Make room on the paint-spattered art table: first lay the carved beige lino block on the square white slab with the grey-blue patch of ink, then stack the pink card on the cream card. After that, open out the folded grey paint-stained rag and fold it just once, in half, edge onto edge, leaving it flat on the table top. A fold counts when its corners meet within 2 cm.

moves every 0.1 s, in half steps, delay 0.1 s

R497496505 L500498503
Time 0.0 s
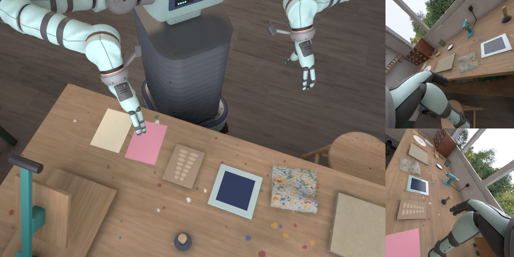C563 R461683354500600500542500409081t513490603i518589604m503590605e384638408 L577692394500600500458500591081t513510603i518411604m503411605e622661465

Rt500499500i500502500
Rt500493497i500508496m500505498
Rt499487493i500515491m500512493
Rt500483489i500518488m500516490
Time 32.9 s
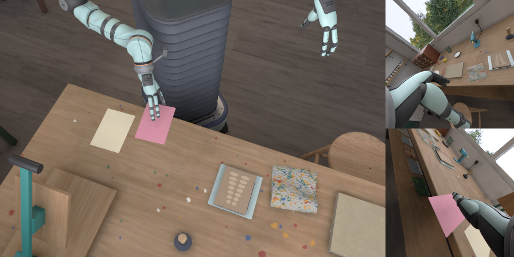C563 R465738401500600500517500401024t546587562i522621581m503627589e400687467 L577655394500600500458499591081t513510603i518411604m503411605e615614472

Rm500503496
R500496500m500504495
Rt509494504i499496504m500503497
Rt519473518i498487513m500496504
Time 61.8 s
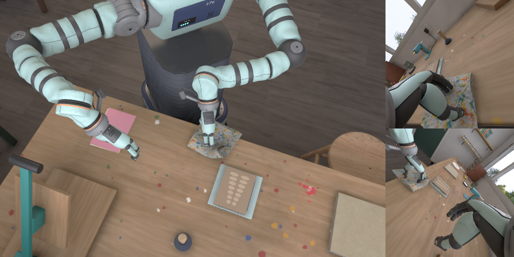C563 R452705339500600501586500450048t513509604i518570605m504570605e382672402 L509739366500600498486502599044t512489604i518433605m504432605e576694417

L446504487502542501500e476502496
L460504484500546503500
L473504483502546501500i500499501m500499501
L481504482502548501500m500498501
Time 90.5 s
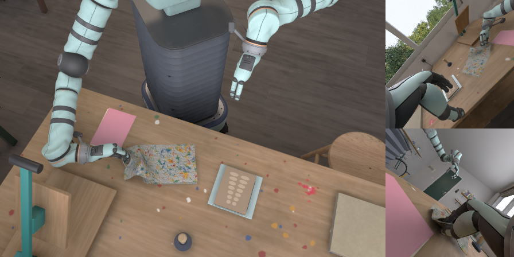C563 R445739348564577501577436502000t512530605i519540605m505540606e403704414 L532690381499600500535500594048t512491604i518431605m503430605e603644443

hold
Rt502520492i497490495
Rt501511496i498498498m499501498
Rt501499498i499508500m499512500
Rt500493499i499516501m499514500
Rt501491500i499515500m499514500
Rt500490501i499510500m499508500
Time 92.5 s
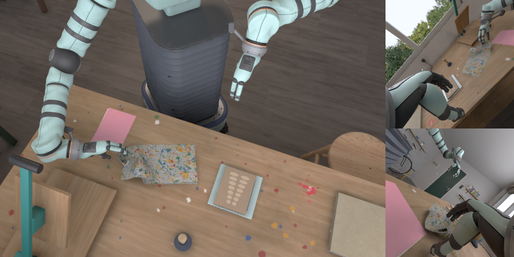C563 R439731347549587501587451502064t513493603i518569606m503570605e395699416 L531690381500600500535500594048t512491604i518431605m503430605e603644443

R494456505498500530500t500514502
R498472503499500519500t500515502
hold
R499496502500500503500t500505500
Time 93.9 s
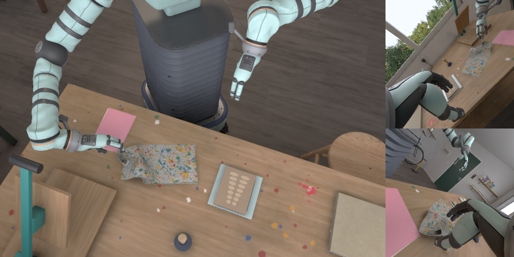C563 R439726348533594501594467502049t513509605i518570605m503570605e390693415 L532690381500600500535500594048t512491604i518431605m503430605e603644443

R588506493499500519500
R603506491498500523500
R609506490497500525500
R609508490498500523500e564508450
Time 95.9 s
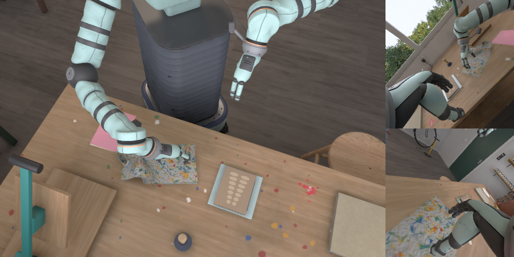C563 R483734343501600500600499503072t513497605i518581606m503581605e415697397 L532690381499600500535500594048t512491604i518431605m503430605e603644443

R500520503
R500526503
R502524504501500498500
R508512513
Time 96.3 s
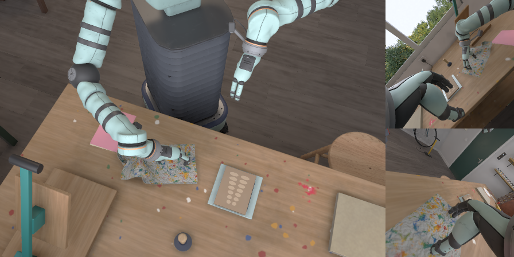C563 R483738343501600500600499503072t513497605i518581606m503581605e416698398 L532690381499600500535500594048t512491604i518431605m503430605e603644443

R514500525
R524500543
R535500558m501501500
R540498565t501501500
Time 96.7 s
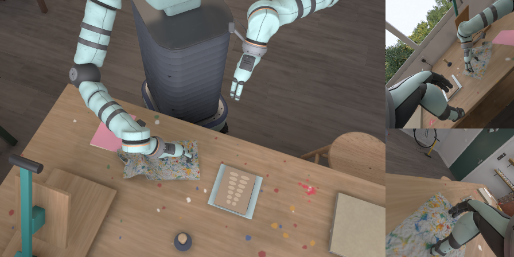C563 R486740348501600500600499503072t512496604i518581606m503581605e416701401 L532690381499600500535500594048t512491604i518431605m503430605e603644443

R539500563m501502500
R532498549e509518516
R520498534
R510492517
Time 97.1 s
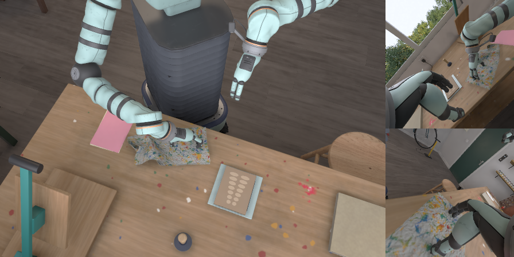C563 R494740360501600500600499503072t512497604i518582605m504582605e416704405 L532690381499600500535500594048t512491604i518431605m503430605e603644443

R503484507
R498472503500504500500
R489462502500510500500t500503500i500498500m500497500
R472462502500522500500t500509500i500492500m500491500
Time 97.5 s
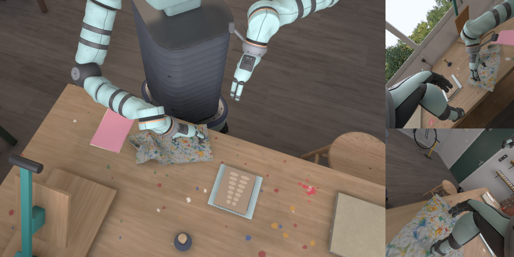C563 R495737362501600500600499502072t513497604i518582605m504583605e415704404 L532690381499600500535500594048t512491604i518431605m503430605e603644443

R454466502502534501500t500511500i500489500m500488500
R438470501502548501500t500503500i500499500m500499500e448494532
R428476501500558500500t500509500i500496500m500498500
R424478501499560502500t500503500i500497500m500496500
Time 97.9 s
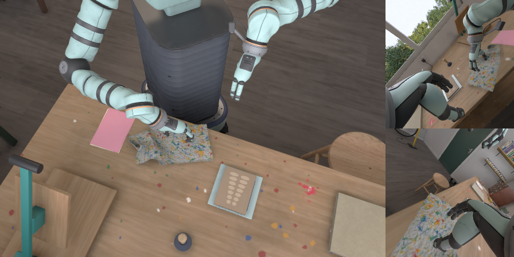C563 R483730362501600500595499470056t513506604i518574606m504575605e401701411 L532690381499600500535500594048t512491604i518431605m503430605e603644443

R424478501499560502500t500505500i500497500m500497500
R426478502500560500500t500499500e461494546
R426478502502560501500t500502500i500499500m500499500e468496543
R430478500502558501500t500509499i500494499m500497499e472494537
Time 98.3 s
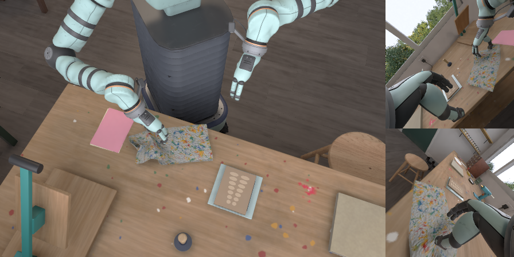C563 R468726362501600500576499435049t513510605i518571606m504572605e393699420 L532690381499600500535500594048t512491604i518431605m503430605e603644443

R437480500499552502500t500501500i500501500m499500500e479494530
R453484501499538502500t500497500i500500499m499499500e486496520
R472490502502524501500i500501500e494498508
R487494501502512501500m500499500
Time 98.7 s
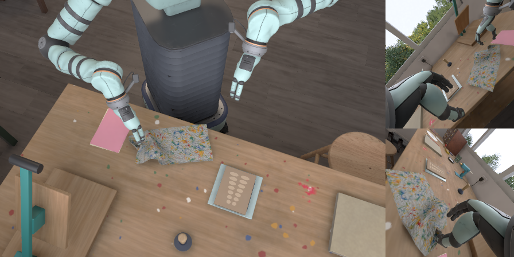C563 R454722361501600500546499411045t513512604i518570605m503571605e388698427 L532690381499600500535500594048t512491604i518431605m503430605e603644443

hold
hold
hold
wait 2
R502498504
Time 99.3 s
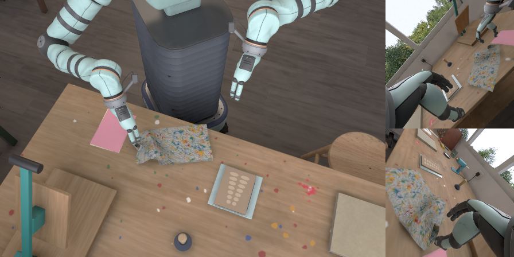C563 R452722361500600500541500409048t513509604i518569605m503570605e387698427 L532690381499600500535500594048t512491604i518431605m503430605e603644443

hold
hold
hold
R503498495500504500500t500505500i500495500m500495500
R507502486502512501500
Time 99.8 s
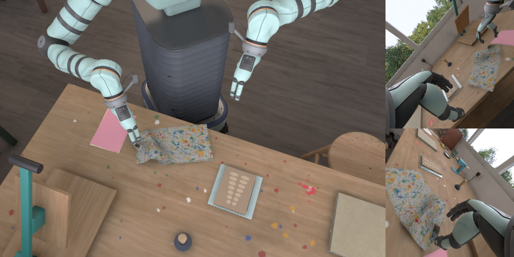C563 R453722361500600500541500409048t513509604i518569605m503570605e387698427 L532690381499600500535500594048t512491604i518431605m503430605e603644443

R511506474504522501500t500505500i500495500m500495500
R515510461506528502500t500504500i500495500m500495500
R518512454508534503500t500504500
R518512454508536503500t500504500m500499500
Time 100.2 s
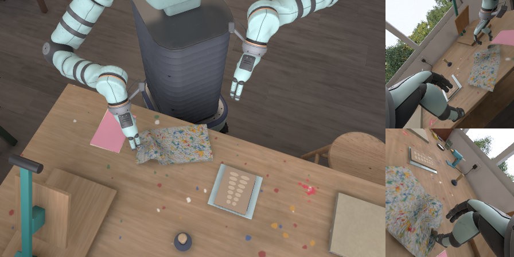C563 R455724355500600504527504404037t513514605i518563605m503564605e393700421 L532690381500600500535500594048t512491604i518431605m503430605e603644443

R516514460506532502500t500501500m500499500
R513520468504526501500t500503500i500497500m500498500
R508528481503516500500t499500500i501500500m500499500
R505532493502508501500i500501500
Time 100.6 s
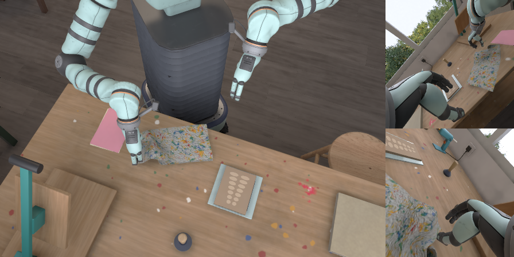C563 R458728346500600510503510401031t513517605i518560605m503562605e403703412 L532690381499600500535500594048t512491604i518431605m503430605e603644443

R501532498
R500530503
R501526506
R500518507
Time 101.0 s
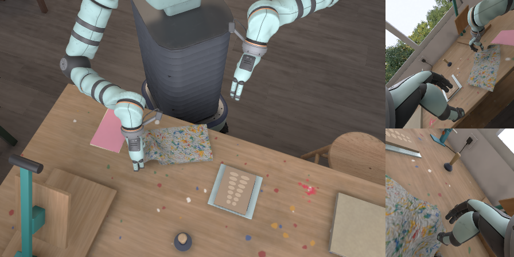C563 R459737345500599511500511401031t512517605i518561605m503561605e405705414 L532690381499600500535500594048t512491604i518431605m503430605e603644443

R501510506
R500506503
hold
hold
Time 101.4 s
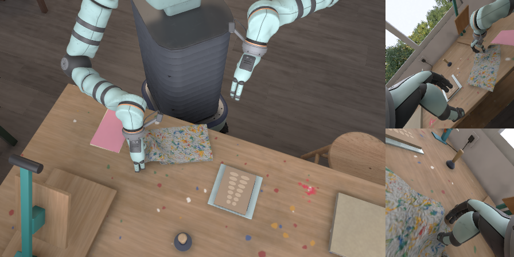C563 R459740345500599511499511401031t512517605i518561605m503561605e405706415 L532690381499600500535500594048t512491604i518431605m503430605e603644443

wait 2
Rt500505500i500496500m500496500
Rm500495500
R500498503497500500500t500505500i500495500
R500498503496500499500t500505500i500495500m500495500
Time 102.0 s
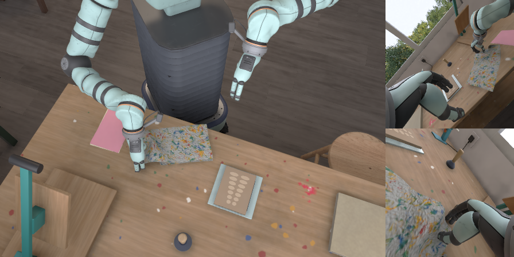C563 R459740345500599510500510401026t512520605i518559605m503558605e405706415 L532690381499600500535500594048t512491604i518431605m503430605e603644443

R499498504496500499500i500496500m500495500
Rt500505500i500495500m500495500
R500498503497500500500t500505500i500495500m500495500
R502498501494500501500t500506500i500495500m500495500
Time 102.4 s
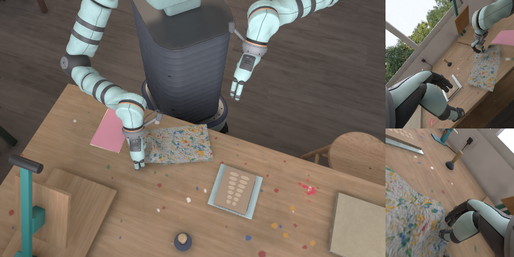C563 R459740346500600508500508400017t512524605i518554605m503553605e404706416 L532690381499600500535500594048t512491604i518431605m503430605e603644443

Rt500507499i500495500m500494499
Rt500503499i500495500m500493499
Ri500495500m500495499
Ri500494500m500498499
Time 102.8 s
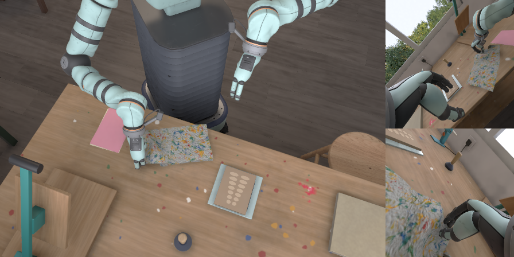C563 R459740345500600506500506400012t512524605i518547606m503551607e404706416 L532690381499600500535500594048t512491604i518431605m503430605e603644443

R499500502i500494499
Ri500493498
Rt501506499i500497499m501496499
Rt501512497i499495498m501493497
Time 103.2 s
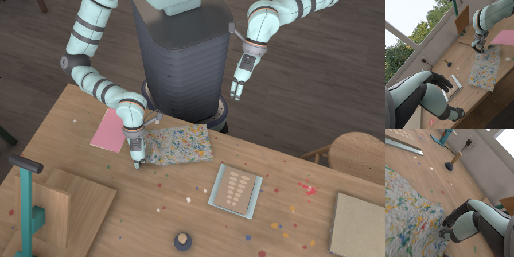C563 R459740345500600506500506400010t512524605i518541605m503551606e404706416 L532690381499600500535500594048t512491604i518431605m503430605e603644443

Rt502518495i499493497m501491497
Rt502519493i499492496m500491496
R501492506t502515495
R501486508497500500500i499493497m500494497
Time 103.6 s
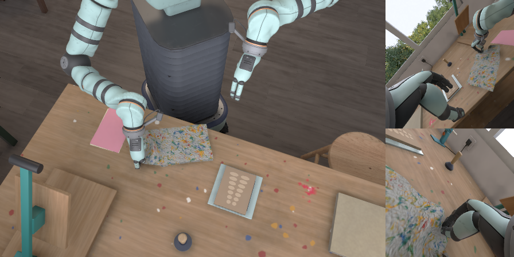C563 R459740345500600506500506400000t512531603i517538604m504547605e404706416 L532690381499600500535500594048t512491604i518431605m503430605e603644443

R501474513496500499500t503511496
R500466517496500499500i500490496
R501464520494502501500t503511496m500498500
R502464518494502501500
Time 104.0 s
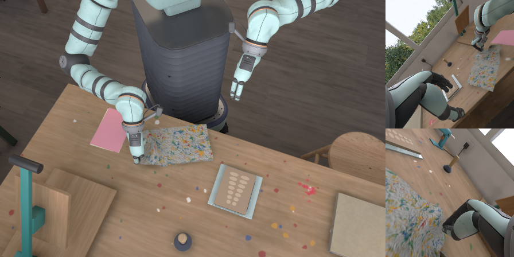C563 R459736348500600503500503400000t511534603i515540605m503542603e403706418 L532690381499600500535500594048t512491604i518431605m503430605e603644443

R501472513496500499500t504512496i501491496
R500482510m500498499
Rt504510497i502494498m500499500
R500496503t503501500i503500500m500501501
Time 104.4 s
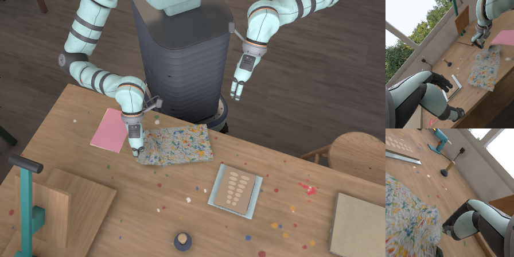C563 R459730350500600500499500400000t510534603i515540604m503541604e402706419 L532690381499600500535500594048t512491604i518431605m503430605e603644443

Rt503499500i503500500m500502501
Rm500501501
hold
Rt501502500
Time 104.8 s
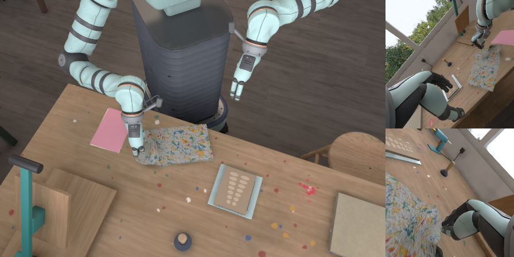C563 R459730350500600500499500400000t512532603i518541605m503543605e402706419 L532690381499600500535500594048t512491604i518431605m503430605e603644443

R499496502t501508497i499495498m501498498
Rt502514494i499491496m501496497
R500496503t502508497i499494498m500498499
Rt501499501i499500500m500501501
Rt501498501i499500500
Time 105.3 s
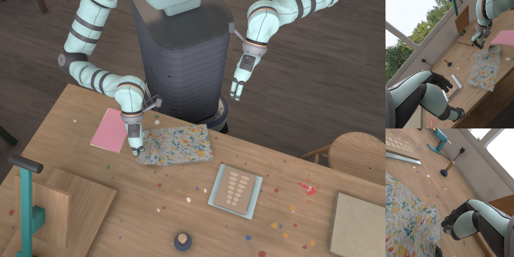C563 R459730350500600500499500400000t512536602i519539605m504542604e402706419 L532690381499600500535500594048t512491604i518431605m503430605e603644443

Rt501496501i500503501m500504501
R499496502t501490501i501513502m500512501
R496496499t501484501i502522502m500518501
R492496497502498501500t501484500i500521500m500517500
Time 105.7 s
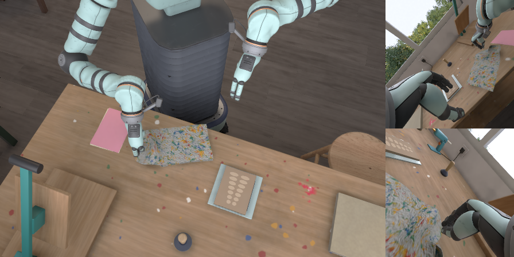C563 R459730350500600500499500400002t512530604i518543606m504546605e402706419 L532690381499600500535500594048t512491604i518431605m503430605e603644443

R492494497
R492494497503500500500t500496500i499507498
R491496496t500499500
R491496496502500501500
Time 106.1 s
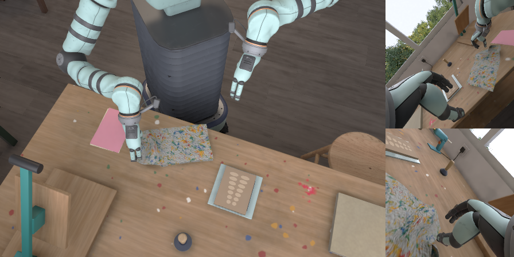C563 R456730349500600502500502400036t513515604i518563606m504563605e401705418 L532690381499600500535500594048t512491604i518431605m503430605e603644443

R491494499502500501500
R492494497503500500500
R492496497
R492496497502500501500
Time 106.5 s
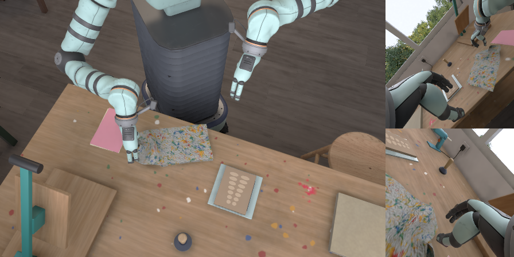C563 R455729348500600504500504400036t513515604i518564605m504563605e400704418 L532690381499600500535500594048t512491604i518431605m503430605e603644443

R494496498502500501500
R496494499
hold
hold
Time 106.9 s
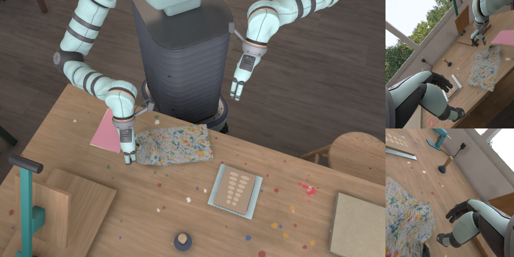C563 R453729347500600505500505400036t513515604i518564605m504563605e399703417 L532690381499600500535500594048t512491604i518431605m503430605e603644443

R506502499506506499500t500501500i500499500m500499500
R511508495511512498500t500502500
R520516492517520497500t501508499i499495499m500498499
R525522488521526498500t500501500i500499500m500499500
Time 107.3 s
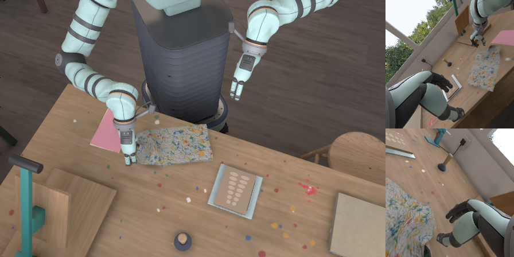C563 R455731346502599511493511401034t513516604i518563605m504563605e404705414 L532690381500600500535500594048t512491604i518431605m503430605e603644443

R524522490520524499500t500506499i500495499m500497499
R518520495513518499500t500498501i500500501m500499501
R507518500506510499500
R502514504t500497501
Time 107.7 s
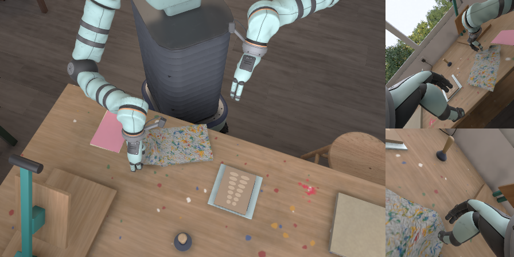C563 R459737345505597523478524405028t513520604i518560605m504561605e412707410 L532691381499600500535500594048t512491604i518431605m503430605e603644443

R501510506i500501500
R499506504
hold
hold
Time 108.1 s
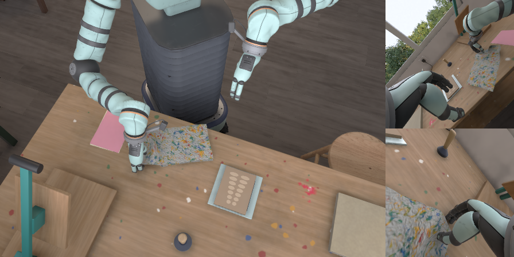C563 R459739345506597523478524406031t513518605i518561606m504561606e412707411 L532690381499600500535500594048t512491604i518431605m503430605e603644443

Rt500504500i500497500m500496500
R502498504t500506500i500495500m500494500
R501498506t500506500i500494500m500494500
R503498507t500505500i500494500m500494500
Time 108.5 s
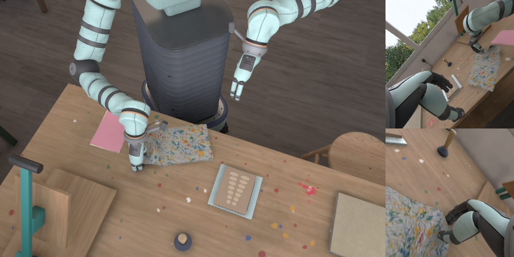C563 R459739345506597523478524405021t513523605i518557606m504556606e412707411 L532690381499600500535500594048t512491604i518431605m503430605e603644443

R501498508497500500500t500505500i500494500m500494500
R501498508t500505500i500494500m500494500
R501498508496500502500t500505500i500494500m500494500
R503498509494500501500t500505500i500494500m500494500
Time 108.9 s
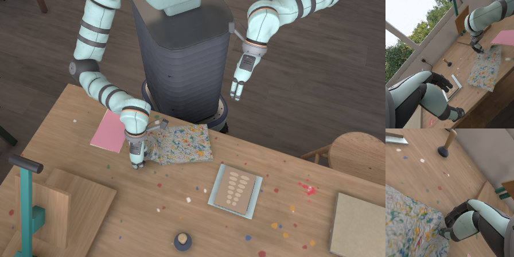C563 R459740346505597522477522405011t513527605i518551606m504550606e412708412 L532690381499600500535500594048t512491604i518431605m503430605e603644443

R503498509492500501500t500505500i500493500m500494500
R503498509489500502500t500506499i500493499m500494499
R501498508489500502500t500506499i500492498m500494499
R501498508491500503500t500506500i500493498m500494500
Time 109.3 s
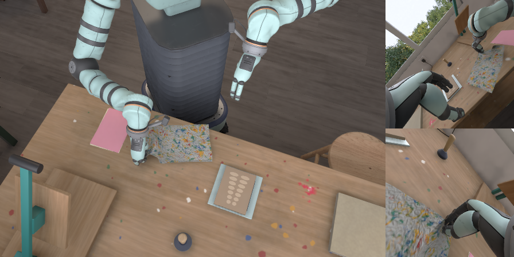C563 R460740348504599514477514404000t513533604i518543605m504542605e410709415 L532690381499600500535500594048t512491604i518431605m503430605e603644443

R503498507493500503500m500496500
R501498506494500501500t500506500
Rt500508498i499497499m500497499
Rt501515495i498492497m500495497
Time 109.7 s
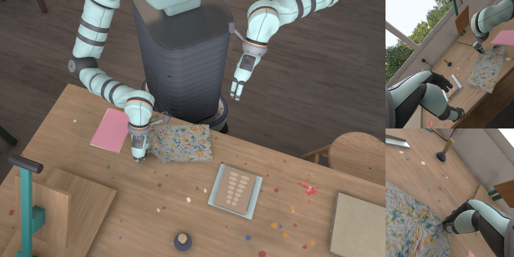C563 R460740349503599510477510403000t513535606i518541605m504539606e409709416 L532690381499600500535500594048t512491604i518431605m503430605e603644443

Rt502523491i498486494m501493496
Rt503524489i498484492m501492495
Rt504523490
hold
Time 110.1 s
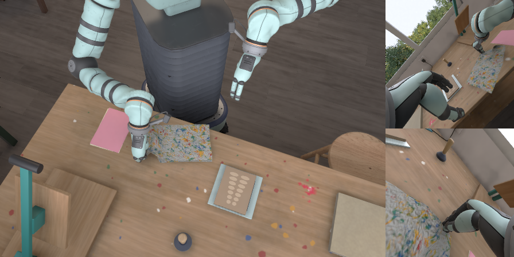C563 R460740349503599510477510403000t512538605i518540605m505537605e409709416 L532690381499600500535500594048t512491604i518431605m503430605e603644443

hold
hold
Rt503519492i498488494m500496497 L495508497500496500500
R502496501t502506497i499499499m499505500 L488522489500492500500
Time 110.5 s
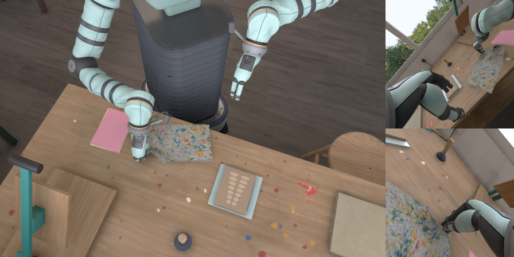C563 R460740349503599510477510403000t511538605i518540605m504537605e409709416 L531691381499600500533500594048t512491604i518431605m503430605e602645443

R502494501t501490500i500511501m500512501 L480540479500486500500
R499492502t501493500i500506501m500504500 L473556469498482499500
R499488502t501493501i500504500m500506501 L467566463498478499500
R498482499t500491500i500506500m500508500 L466572462498476499500
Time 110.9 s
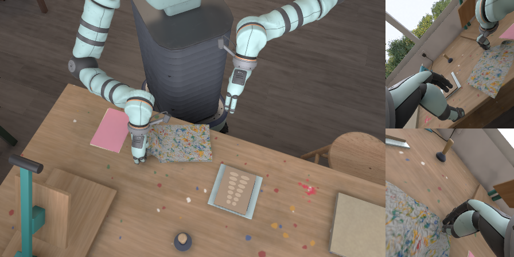C563 R460740348502599510477510403001t512533604i518548606m503545605e409709416 L527701375500600500523500597048t512491604i518431605m503430605e597650438

R497472498500498500500t500487500i500511499m500514500 L467572463498478499500
R491466499499494502500t500483500i500516500m500516500 L471568465497482500500
R481466499494486501500t500482500i500518500m500517500 L475560470497488500500
R472466502493478500500m500513500 L480550476497492500500
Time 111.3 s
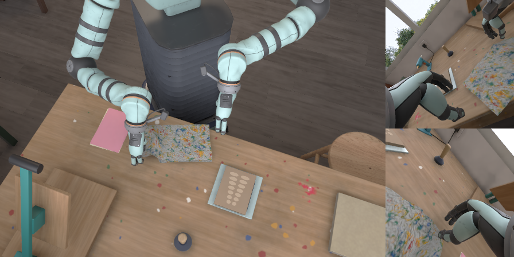C563 R458734347502600509480509402028t512519605i518560606m503560605e409708415 L520718366500600500508500600048t512491604i518431605m503430605e584660431

R465470508490470500500 L487534484
R463476511487466501500m500503500 L492520490
R472482509490472500500 L498508496
R481486506494482501500 L502500501
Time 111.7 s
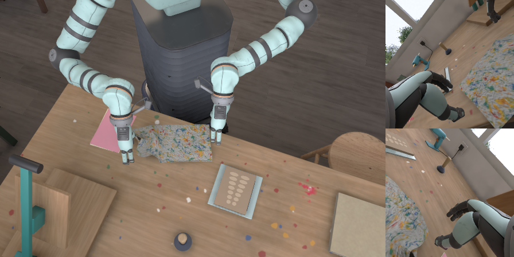C563 R451729348500600501503501400048t512509605i518570605m503570605e396702419 L517725362500600500506500600048t512491604i518431605m503430605e578666430

L502498504500500500500
hold
hold
hold
